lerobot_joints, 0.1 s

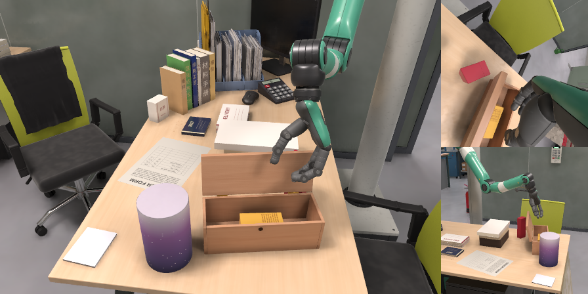R joints -68 33 80 11 -91 -106, 331 655 941, 56 30 -77, -83 27 -49, 44, tips 22 24 153, 30 89 155, 6 88 155. Camera 430 1356 1452, 8 -83 -55, -100 -10 0
{"j1.pos": -68.5, "j2.pos": 32.9, "j3.pos": 79.7, "j4.pos": 11.3, "j5.pos": -91.3, "j6.pos": -105.9, "grip.pos": 37, "thumb_x.pos": 21.6, "thumb_y.pos": 24.4, "thumb_z.pos": 153.5, "index_x.pos": 29.9, "index_y.pos": 88.6, "index_z.pos": 154.9, "middle_x.pos": 5.8, "middle_y.pos": 88.2, "middle_z.pos": 155.1}

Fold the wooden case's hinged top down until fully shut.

{"j1.pos": -67.5, "j2.pos": 29.1, "j3.pos": 86.9, "j4.pos": 14.4, "j5.pos": -90.2, "j6.pos": -98.5, "grip.pos": 31, "thumb_x.pos": 21.5, "thumb_y.pos": 25.4, "thumb_z.pos": 152.5, "index_x.pos": 29.9, "index_y.pos": 84.6, "index_z.pos": 153.9, "middle_x.pos": 5.8, "middle_y.pos": 85.2, "middle_z.pos": 154.1}
